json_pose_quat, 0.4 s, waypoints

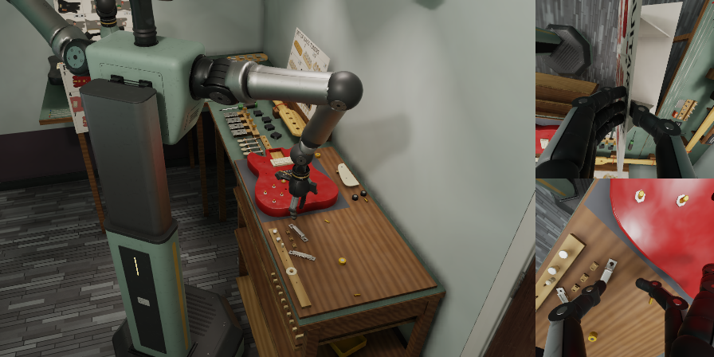R 171 -454 83, 3 -1 -100, 99 -12 3, 42, tips 0 -36 145, 23 102 129, 0 24 146, -23 102 129. L 433 413 402, 6 5 -100, 72 69 8, 0, tips 0 9 144, 23 -6 146, 0 -6 146, -23 -6 146. Base. Camera -1059 -747 1122, 77 26 -59, 33 -94 2
{"right": {"position": [0.171, -0.454, 0.083], "rotation": [0.013, 0.750, 0.662, 0.010], "gripper": 0.042, "thumb": [0.000, -0.036, 0.145], "index": [0.023, 0.102, 0.129], "middle": [0.000, 0.024, 0.146], "ring": [-0.023, 0.102, 0.129]}, "left": {"position": [0.433, 0.413, 0.402], "rotation": [0.015, 0.389, 0.920, 0.035], "gripper": 0.000, "thumb": [0.000, 0.009, 0.144], "index": [0.023, -0.006, 0.146], "middle": [0.000, -0.006, 0.146], "ring": [-0.023, -0.006, 0.146]}, "base": [0.000, 0.000, 0.000]}

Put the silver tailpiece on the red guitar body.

{"right": {"position": [0.127, -0.475, 0.069], "rotation": [0.013, 0.896, 0.443, 0.009], "gripper": 0.026, "thumb": [0.000, -0.027, 0.144], "index": [0.023, 0.100, 0.131], "middle": [0.000, 0.014, 0.145], "ring": [-0.023, 0.100, 0.131]}, "left": {"position": [0.433, 0.413, 0.403], "rotation": [0.016, 0.389, 0.920, 0.035], "thumb": [0.000, -0.013, 0.131], "index": [0.023, 0.008, 0.138], "middle": [0.000, 0.007, 0.139], "ring": [-0.023, 0.008, 0.139]}}
